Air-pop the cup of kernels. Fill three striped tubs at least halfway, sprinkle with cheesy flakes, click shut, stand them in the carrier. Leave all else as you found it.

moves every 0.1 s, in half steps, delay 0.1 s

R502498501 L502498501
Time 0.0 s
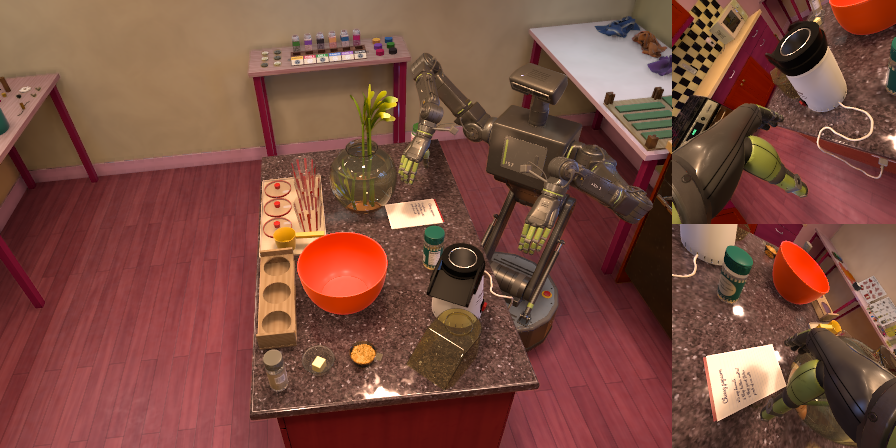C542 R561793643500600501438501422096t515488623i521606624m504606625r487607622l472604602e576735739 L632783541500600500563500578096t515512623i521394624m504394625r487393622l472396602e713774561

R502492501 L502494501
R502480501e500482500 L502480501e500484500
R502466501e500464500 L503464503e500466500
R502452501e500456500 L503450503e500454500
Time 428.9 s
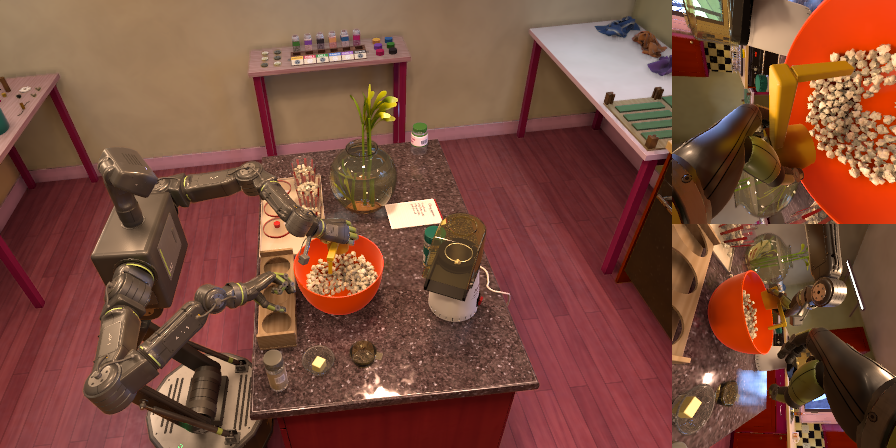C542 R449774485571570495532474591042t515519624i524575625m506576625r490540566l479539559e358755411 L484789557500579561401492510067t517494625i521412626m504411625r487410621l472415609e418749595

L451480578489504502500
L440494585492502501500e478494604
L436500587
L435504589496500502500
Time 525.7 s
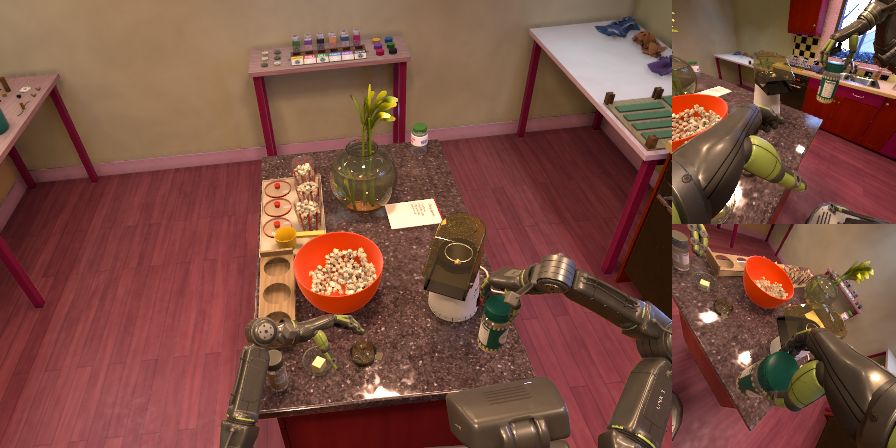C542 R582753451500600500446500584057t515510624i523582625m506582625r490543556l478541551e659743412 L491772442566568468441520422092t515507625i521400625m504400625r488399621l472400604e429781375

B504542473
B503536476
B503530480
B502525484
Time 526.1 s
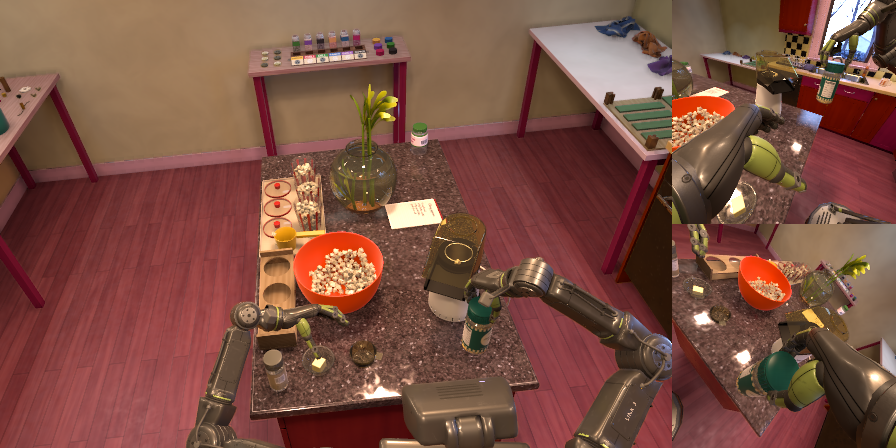C542 R572753451500600500453500588057t515510624i523582625m506582625r490543556l478541551e646743405 L481773449563568462435520427092t515507625i521400625m504400625r488399621l472400604e413781388

B502518488
B501511492
hold
B499501500
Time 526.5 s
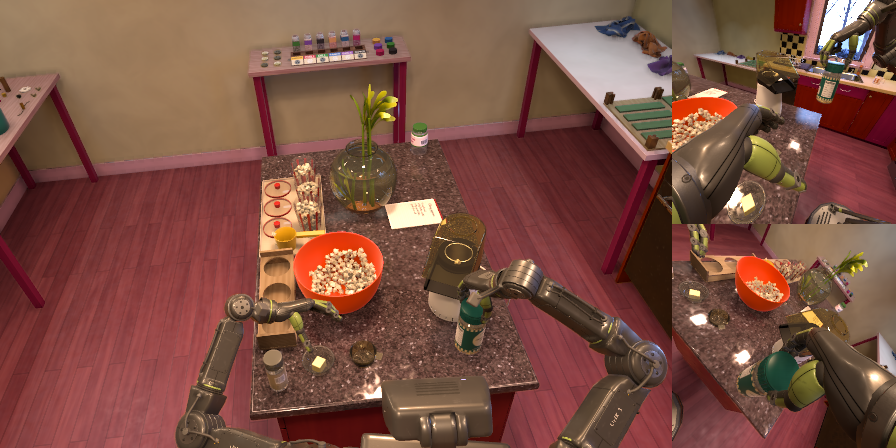C542 R568753451500600500457500590057t515510624i523582625m506582625r490543556l478541551e641743402 L477772453561568460432520430092t515507625i521400625m504400625r488399621l472400604e407781394

B499501499
B499503498
B498505497
B497506497
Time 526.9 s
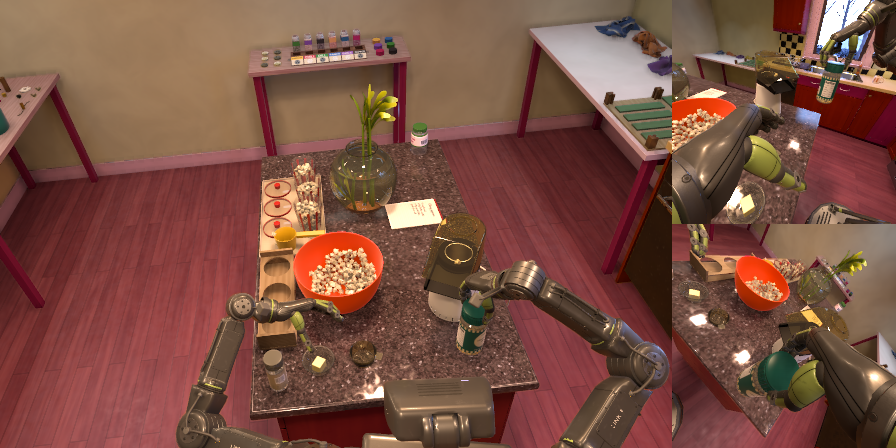C542 R569753450500600500457500590057t515510624i523582625m506582625r490543556l478541551e640743402 L478772453561568460431520430092t515507625i521400625m504400625r488399621l472400604e406781394

B497507496
B496507495
B496508494
B496508494
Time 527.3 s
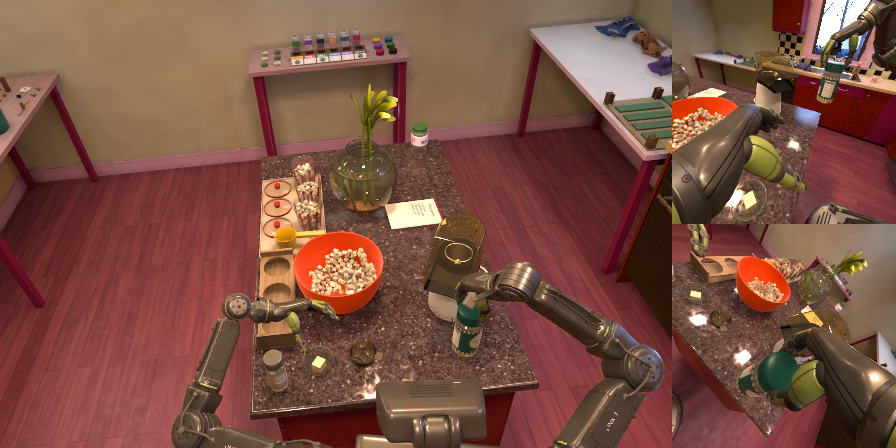C542 R566753449500600500458500591057t515510624i523582625m506582625r490543556l478541551e637743400 L475772453561568459431520431092t515507625i521400625m504400625r488399621l472400604e404781395

B496509494
B495509494
B495509494
B495509494
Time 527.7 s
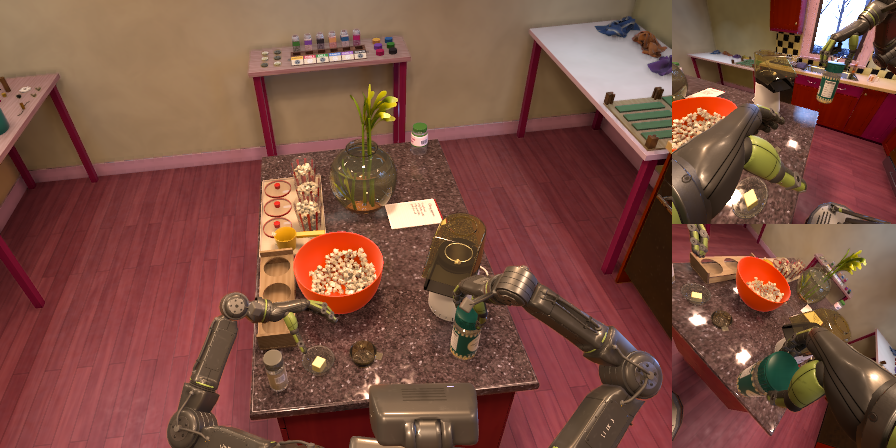C542 R565753447500600500460500592057t515510624i523582625m506582625r490543556l478541551e634743396 L473772452560568458429520432092t515507625i521400625m504400625r488399621l472400604e401781396

B496509494
B496509494
B496508495
B496507495
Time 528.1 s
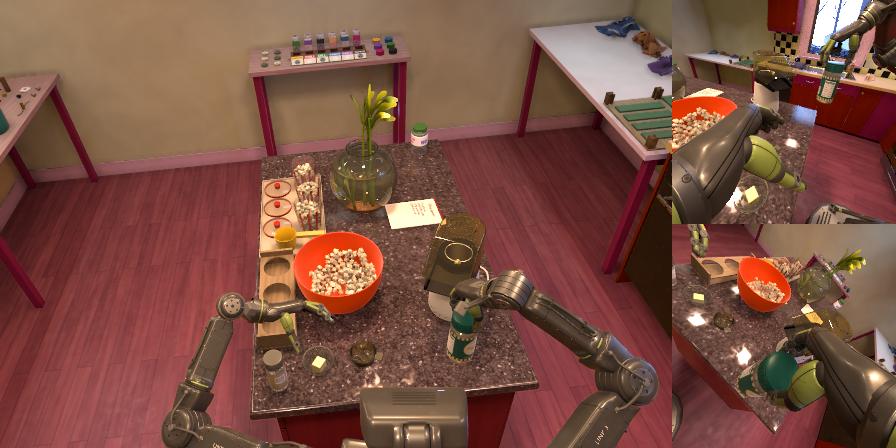C542 R562753444500600500462500592057t515510624i523582625m506582625r490543556l478541551e631743393 L471772452559568457428520433092t515507625i521400625m504400625r488399621l472400604e398781397

B497506496
B497506496
B498505497
B499503498
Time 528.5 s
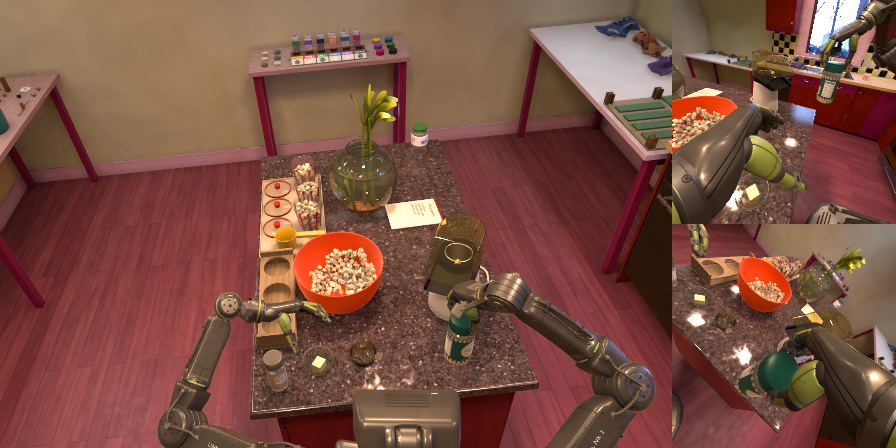C542 R561753443500600500463500593057t515510624i523582625m506582625r490543556l478541551e629743390 L469772451559568456427520434092t515507625i521400625m504400625r488399621l472400604e395781397

hold
B499501500
B499501499
B499502498
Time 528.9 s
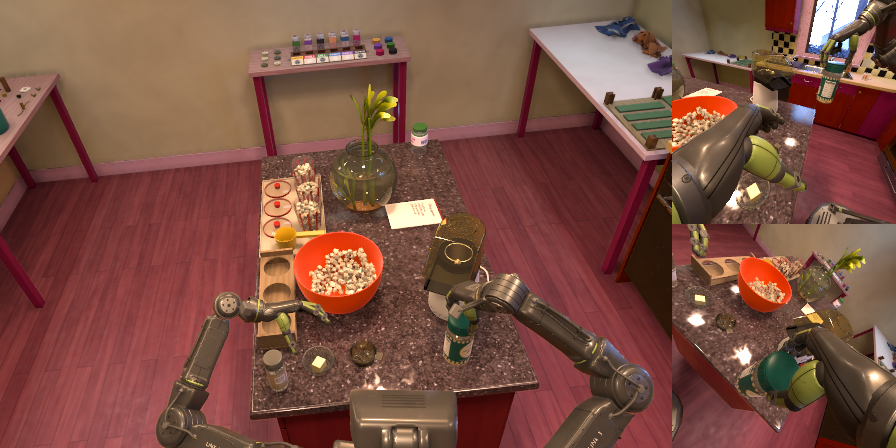C542 R560753443500600500463500593057t515510624i523582625m506582625r490543556l478541551e628743390 L469772452558568456427520434092t515507625i521400625m504400625r488399621l472400604e395781398

B498503498
B498505497
B497506496
B497507495
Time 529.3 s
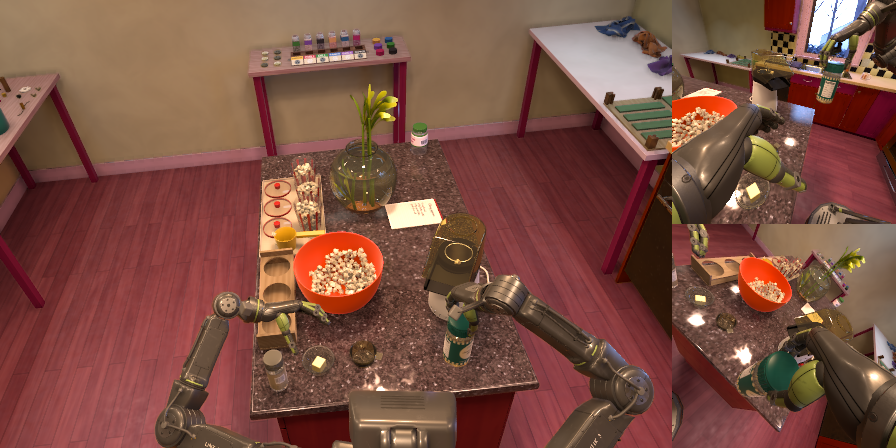C542 R559753442500600500464500593057t515510624i523582625m506582625r490543556l478541551e627743388 L468772451558568455427520435092t515507625i521400625m504400625r488399621l472400604e394781398

B496508495
B496509494
B495509494
B495509494
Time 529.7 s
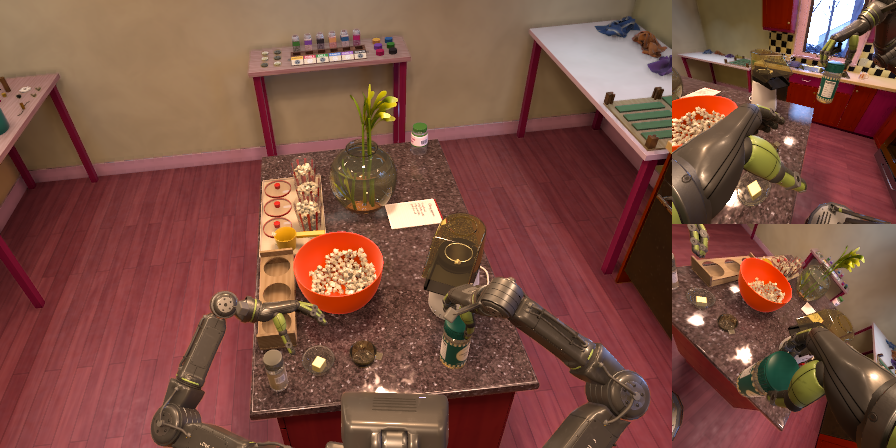C542 R557753440500600500465500594057t515510624i523582625m506582625r490543556l478541551e624743386 L466772451557568454426520436092t515507625i521400625m504400625r488399621l472400604e391781399

B495509494
B496509494
B496508494
B496508495
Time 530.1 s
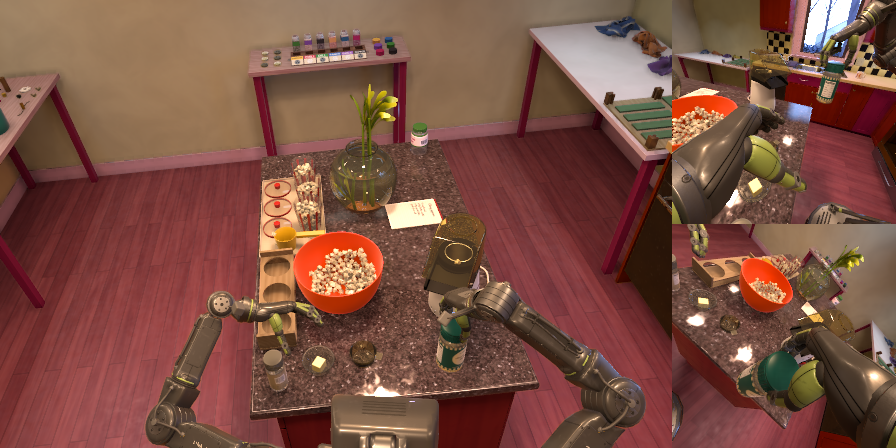C542 R555753438500600500467500594057t515510624i523582625m506582625r490543556l478541551e620743382 L464772451557568453424520438092t515507625i521400625m504400625r488399621l472400604e388781400

B496507495
B497507496
B498506496
B498504497
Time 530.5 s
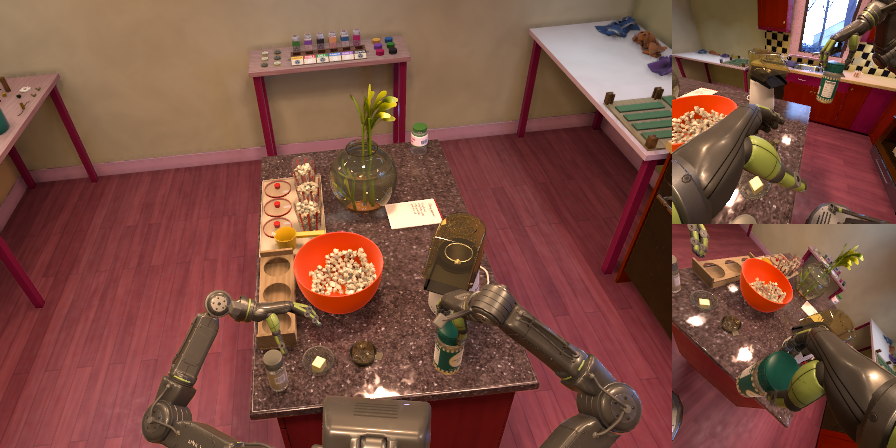C542 R553753436500600500469500595057t515510624i523582625m506582625r490543556l478541551e618743380 L462772450556568452424520439092t515507625i521400625m504400625r488399621l472400604e385781401

B498502498
hold
B500501500
B500502499
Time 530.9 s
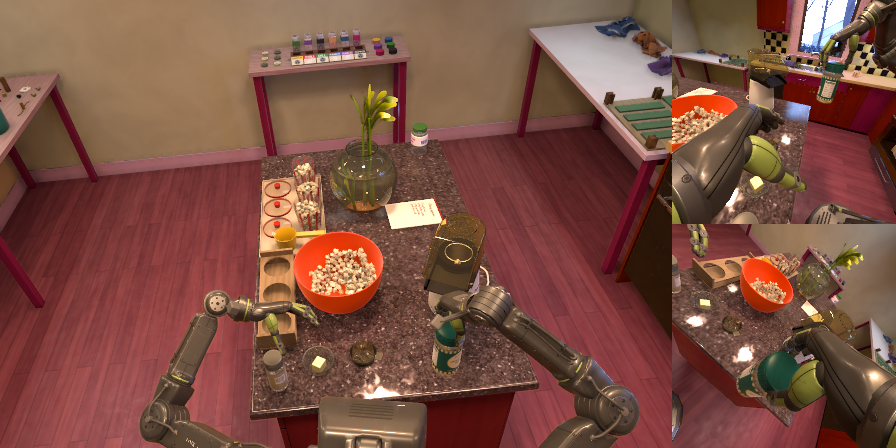C542 R552753436500600500469500595057t515510624i523582625m506582625r490543556l478541551e617743379 L461772450556568452423520439092t515507625i521400625m504400625r488399621l472400604e384781401

B499503498
B498504497
B497505497
B497506496
